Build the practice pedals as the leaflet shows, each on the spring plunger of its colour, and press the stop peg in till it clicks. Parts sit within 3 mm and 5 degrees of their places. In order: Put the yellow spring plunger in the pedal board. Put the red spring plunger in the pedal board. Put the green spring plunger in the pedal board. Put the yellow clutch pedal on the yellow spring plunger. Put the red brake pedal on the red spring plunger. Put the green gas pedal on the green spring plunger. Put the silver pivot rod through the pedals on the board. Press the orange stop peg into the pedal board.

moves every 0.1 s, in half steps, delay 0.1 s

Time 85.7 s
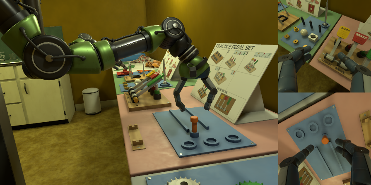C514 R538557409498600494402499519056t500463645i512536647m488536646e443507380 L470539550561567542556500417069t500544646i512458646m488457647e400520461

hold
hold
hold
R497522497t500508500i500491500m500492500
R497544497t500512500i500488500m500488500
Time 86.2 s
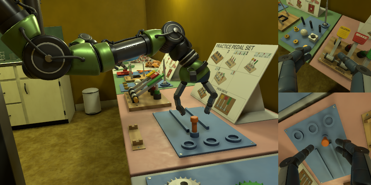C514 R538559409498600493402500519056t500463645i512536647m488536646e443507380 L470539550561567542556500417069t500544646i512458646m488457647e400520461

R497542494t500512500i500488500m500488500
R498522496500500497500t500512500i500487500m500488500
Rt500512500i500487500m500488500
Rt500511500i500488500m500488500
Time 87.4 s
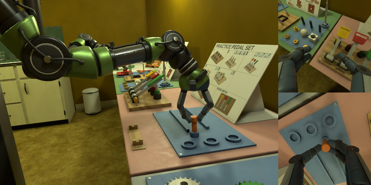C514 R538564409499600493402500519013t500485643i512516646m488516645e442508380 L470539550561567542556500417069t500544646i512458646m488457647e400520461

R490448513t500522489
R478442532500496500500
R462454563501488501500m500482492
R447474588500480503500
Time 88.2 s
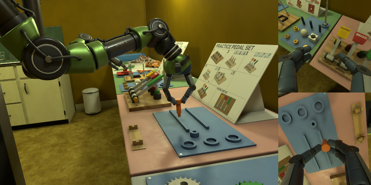C514 R526555430498600492400498503013t500485643i512516646m488515646e438508387 L470539550561567542556500417069t500544646i512458646m488457647e400520461

R433502613502470504500
R433502613502470504500
R433502613502470504500
R433504613500470506500
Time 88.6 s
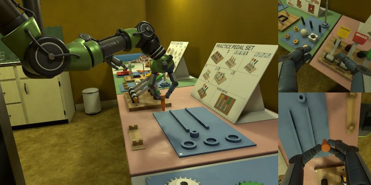C514 R514555450497600492401496485013t500485643i512516646m488515645e435506394 L470539550561567542556500417069t500544646i512458646m488457647e399520461

R433502613502470504500
R433502613500470506500
R433504611502472504500
R438506606502476504500
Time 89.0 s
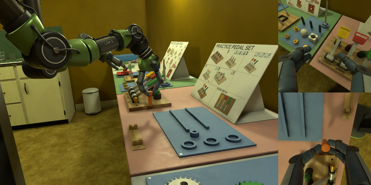C514 R503556470496599491406493467013t500485643i512516646m488515645e434502403 L470539550561567542556500417069t500544646i512458646m488457647e399520461

R443512595503484503500
R450516582501490501500
R460518562
R470516543
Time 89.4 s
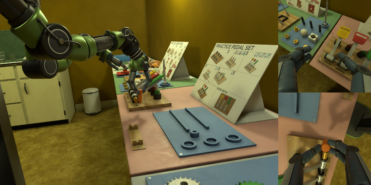C514 R494559486495599490409491458013t500485643i512516646m488515646e433497412 L470539550561567542556500417069t500544646i512458646m488457647e399520461

R484508523
R490504510
hold
hold
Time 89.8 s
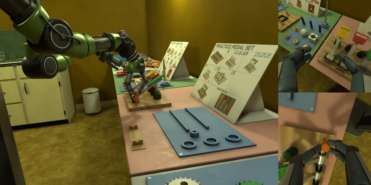C514 R491561490495599491410492458013t500485643i512516646m488515646e433495415 L470539550561567542556500417069t500544646i512458646m488457647e399520461

hold
R498502496504500498500
R497506494504500496500
R497510494504500496500
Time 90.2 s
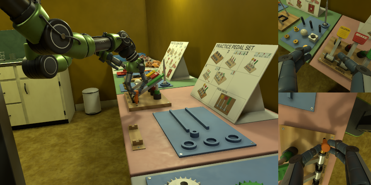C514 R491561490496600492410493458013t500485643i512516646m488515646e432496414 L470539550561567542556500417069t500544646i512458646m488457647e399520461

R497510497
R497512497501500499500
R499514499t500521490i500478490m500481492
hold
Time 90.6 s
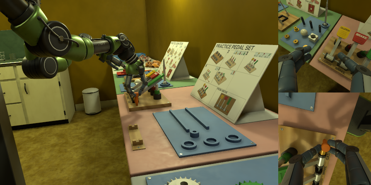C514 R491564490497600493409494458013t500485643i512516646m488515645e432497413 L470539550561567542556500417069t500544646i512458646m488457647e399520461

R499504499
hold
hold
R497512497
R497520497
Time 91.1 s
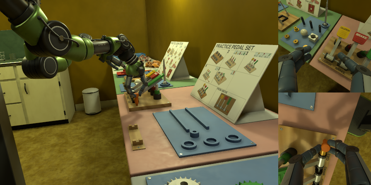C514 R491564490497600493409495458013t500485643i512515646m488515645e432496413 L470539550561567542556500417069t500544646i512458646m488457647e399520461

R497528497
R497528497
R497526494
hold
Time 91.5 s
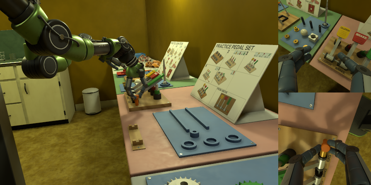C514 R491567491497600493409495458013t500485643i512515646m488515645e432496414 L470539550561567542556500417069t500544646i512458646m488457647e399520461

Rt500523489i500480492m500482493
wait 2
R497506494
R497496494
R497494494
hold
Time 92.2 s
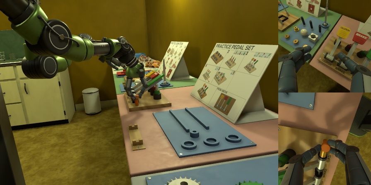C514 R491566490497600493409494458013t500485643i512516646m488515646e432496414 L470539550561567542556500417069t500544646i512458646m488457647e400520461

hold
hold
hold
hold
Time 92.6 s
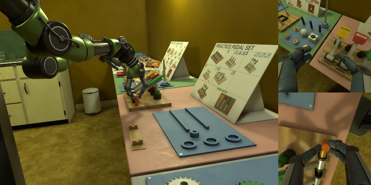C514 R491566490497600493409494458013t500486643i512516646m488516646e432497413 L470539550561567542556500417069t500544646i512458646m488457647e399520461

R499494499t500512495i500489496m500490496
R499490499t500499500i500499500m500499500
R500484500t500498500i500501500m500501500
R499476501t500498500i500503500m500503500
R499462501t500498500i500504500m500504500
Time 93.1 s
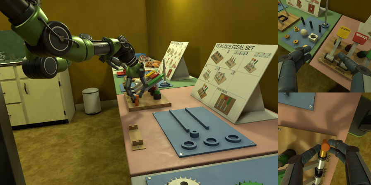C514 R491564490497600493409495458018t500483644i512518647m488518646e432497413 L470539550561567542556500417069t500544646i512458646m488457647e399520461

R496452496501500499500t500492501i500509500m500508500
R488442472501500493500t500482501i500516499m500516500
R476436441501500484500t500481501i500517499m500517500
R464438413502500474500i500513500
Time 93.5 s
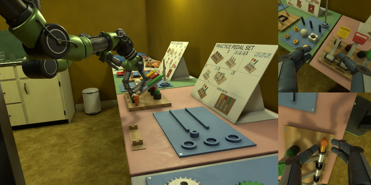C514 R490555487501600494409498458045t500469645i512531646m488530646e429501409 L470539550561567541556500417069t500544646i512458646m488457647e399520461

R456444395504500470500t500492500m500508500
R453448389504500470500
R456452389504500470500
R461456399502500474500
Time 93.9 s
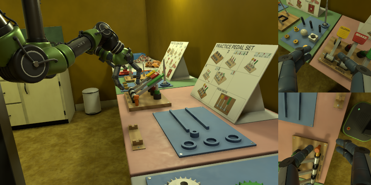C514 R483546469518598497411515458059t500461645i512538647m488538646e416514390 L470539550561567542556500417069t500544646i512458646m488457647e399520461

R467464413501500476500t500500501
R474472434501502482500
R479480452500502486500
R488488472
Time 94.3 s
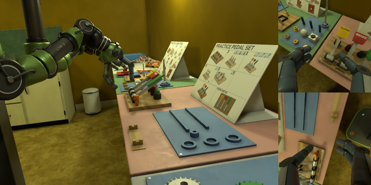C514 R479540457530595498413527459060t500461646i512538647m488538646e409518378 L470539550561567542556500417069t500544646i512458646m488457647e400520461

hold
hold
hold
hold
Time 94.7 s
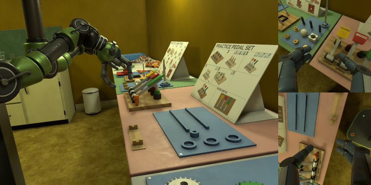C514 R478540455531595498413528459060t500461646i512538647m488538646e408519376 L470539550561567542556500417069t500544646i512458646m488457647e400520461

hold
R497498497
hold
hold
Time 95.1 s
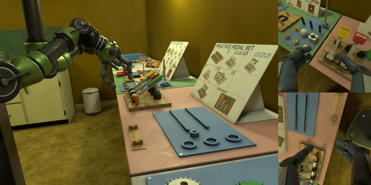C514 R478540455531595498413528459060t500461646i512538647m488538646e408519376 L470539550561567542556500417069t500544646i512458646m488457647e400520461

hold
hold
hold
hold
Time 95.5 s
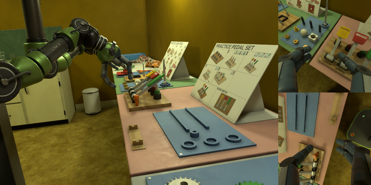C514 R478540455531595498413528459060t500461646i512538647m488538646e408519376 L470539550561567542556500417069t500544646i512458646m488457647e400520461

done
